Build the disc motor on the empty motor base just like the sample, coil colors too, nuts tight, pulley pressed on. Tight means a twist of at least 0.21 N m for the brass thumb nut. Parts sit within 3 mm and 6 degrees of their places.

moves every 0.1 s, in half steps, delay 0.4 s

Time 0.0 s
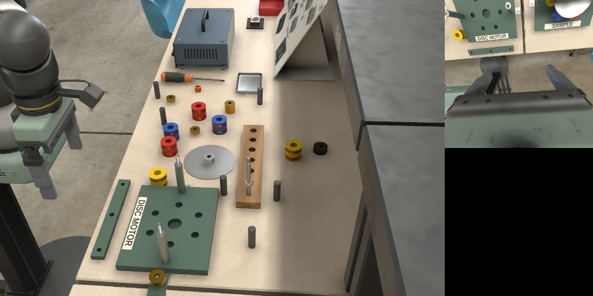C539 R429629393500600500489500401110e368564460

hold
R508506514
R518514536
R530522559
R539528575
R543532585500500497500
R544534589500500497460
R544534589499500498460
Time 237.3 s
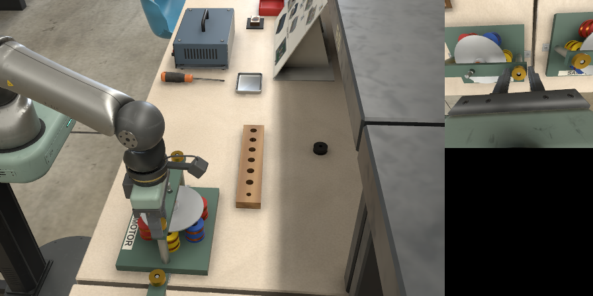C539 R463667394500600500505500400035e382590431

R500500500500392500500
R500500500500392500500
R501500502500392500500
R500502500500406500500e490522483
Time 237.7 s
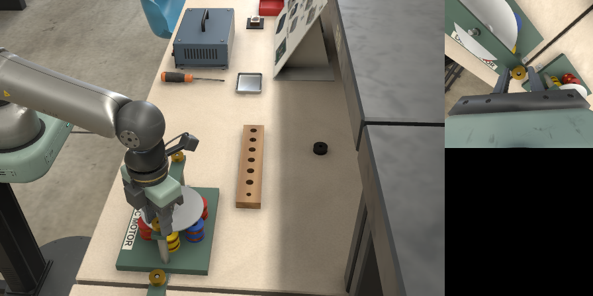C539 R463667394500600500577500436035e380594427

R499500498500434500500
R500500500500464500500
R501500502499486498500
hold
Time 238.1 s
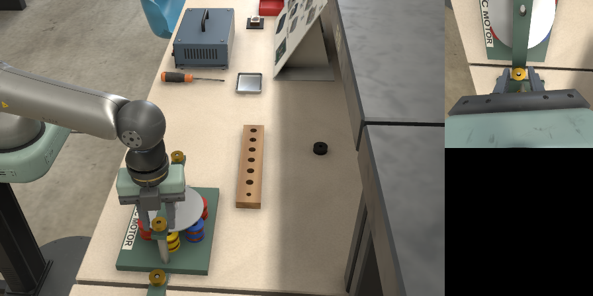C539 R463667394500600500599500514035e378599423

R499500498500500500500
R500500500501500502484
hold
hold
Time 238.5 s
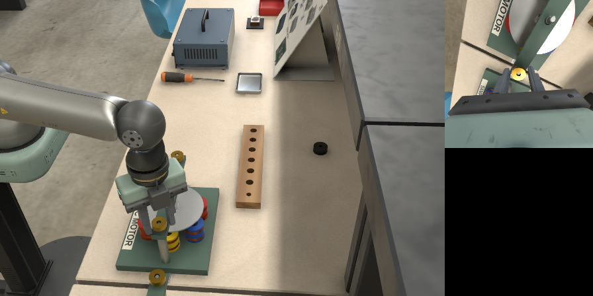C539 R463667394500600500589500546035e377601421

hold
R500500500500520500494
R500500500500552500500
R500500500500580500500e503486510
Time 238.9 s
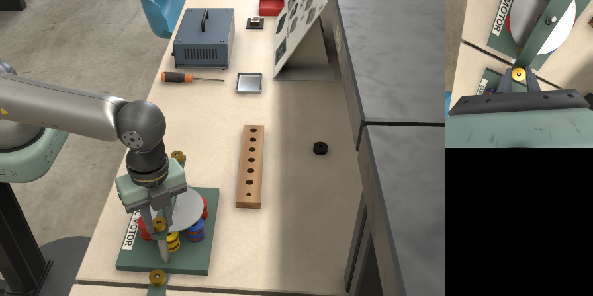C539 R463667394500600500589500546025e377601421

R500500500500598500500
R500500500500606500500
R500500500500608500500
R500500500500608500500e508482519
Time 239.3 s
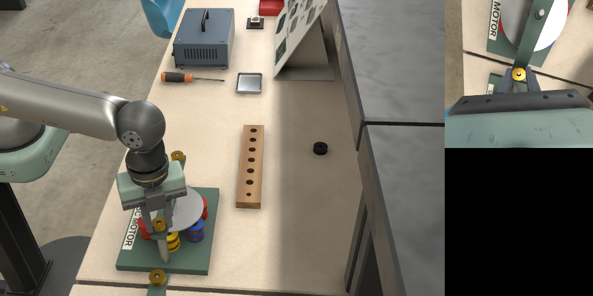C539 R463667394500600500598500521025e377600422

R500500500500608500500
R500500500500608500500
R500500500500608500500e511482519
R500500500500608500500
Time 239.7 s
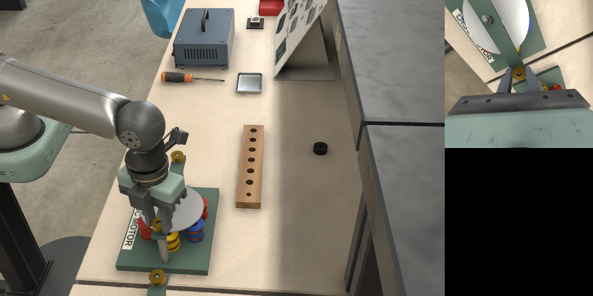C539 R463667394500600500583500444025e379595426

R500500500500608500500
R500500500500608500500
R500500500500608500500e513486518
R500500500500608500500
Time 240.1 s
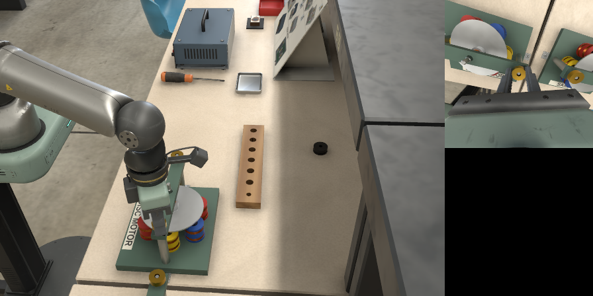C539 R463667394500600500514500401025e382591430

R500500500500608500500
R500500500500608500500
R500500500500608500500e513490518
R500500500500608500500
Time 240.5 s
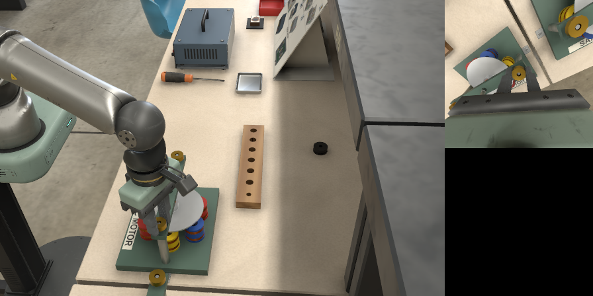C539 R463667394500600500437500423025e385587435

R500500500500608500500
R500500500500608500500
R500500500500606500500
R500500500500606500500e513496515
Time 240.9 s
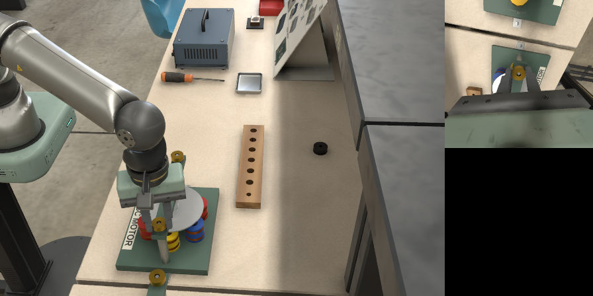C539 R463667394500600500400500494025e388584440

R500500500500608500500
R500500500500608500500
R500500500500608500500
R500500500500596500500
